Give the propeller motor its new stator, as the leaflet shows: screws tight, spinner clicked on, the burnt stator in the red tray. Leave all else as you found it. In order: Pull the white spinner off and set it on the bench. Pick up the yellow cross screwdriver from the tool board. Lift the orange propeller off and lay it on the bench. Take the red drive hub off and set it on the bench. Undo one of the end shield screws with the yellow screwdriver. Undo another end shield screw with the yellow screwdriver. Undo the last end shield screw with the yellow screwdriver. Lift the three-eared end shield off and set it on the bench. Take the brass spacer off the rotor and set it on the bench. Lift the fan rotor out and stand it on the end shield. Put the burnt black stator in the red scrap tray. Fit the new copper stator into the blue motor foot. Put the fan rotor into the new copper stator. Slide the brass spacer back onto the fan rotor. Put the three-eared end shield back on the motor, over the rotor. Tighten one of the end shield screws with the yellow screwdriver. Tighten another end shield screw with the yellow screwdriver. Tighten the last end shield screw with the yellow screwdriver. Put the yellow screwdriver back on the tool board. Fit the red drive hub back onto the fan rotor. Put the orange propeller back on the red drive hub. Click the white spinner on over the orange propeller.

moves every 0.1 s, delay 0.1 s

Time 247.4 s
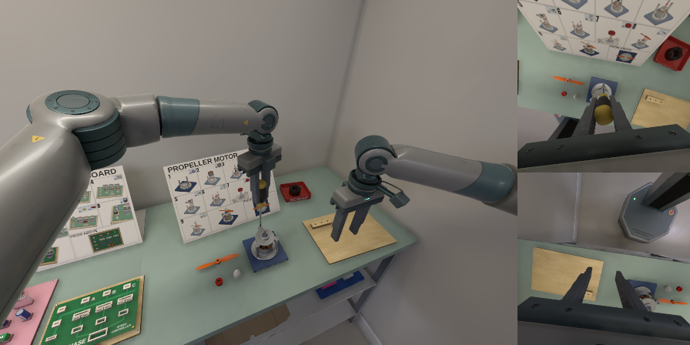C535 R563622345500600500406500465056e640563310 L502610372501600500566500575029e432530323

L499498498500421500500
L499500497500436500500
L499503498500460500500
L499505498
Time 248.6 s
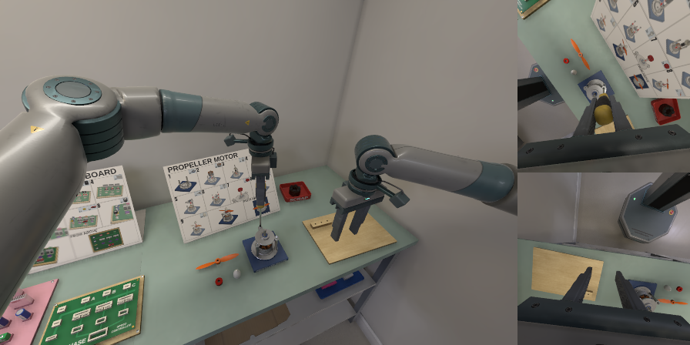C535 R563622345500600500406500465056e640563311 L502611372500600500511500599029e434525322

L499501499500578500500
L499501500500579500500
L499501500500580499500
L499501500500580499500
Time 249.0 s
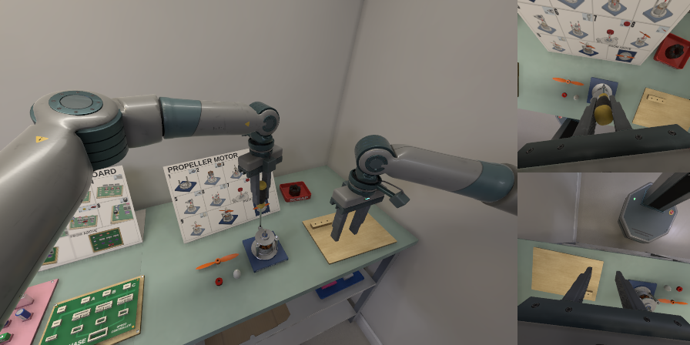C535 R563622345500600500406500465056e640563311 L502611372500600500582501557029e433530324

L500501499500580499500
L500501499500580499500
L500501499500580499500
L500501499500580499500
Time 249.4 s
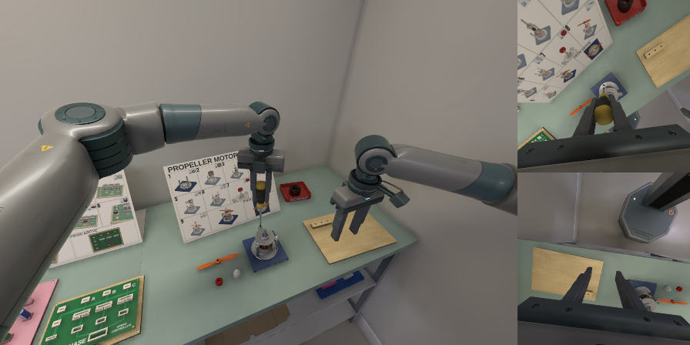C535 R563622345500600500406500465056e640563311 L502611372499600499596500473029e432535325

L500501498500580499500
L500501498500580499500
L500501498500580499500e499509501
L500501498500580499500
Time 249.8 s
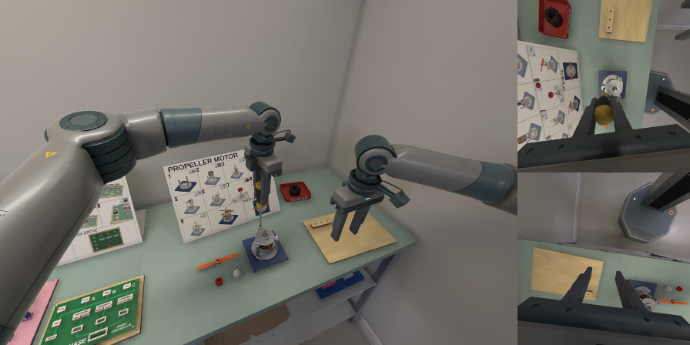C535 R563622345500600500406500465056e640563311 L503611372499600500541500409029e432538325

L500501498500580499500
L499501498500580499500
L499501498499579499500
L499501498499577499500
